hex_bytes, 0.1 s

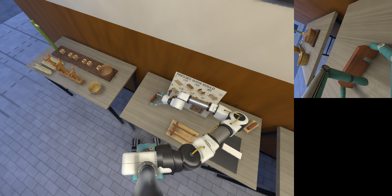R 59 947 484, -61 54 57, 40 84 -37, 131, tips 0 53 155, 71 40 200, -70 40 200. Base. Camera 1017, 0 90 43, 100 1 0

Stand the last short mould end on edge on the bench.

7E27F77F68A27EB816570800800800800800800800800800800800800
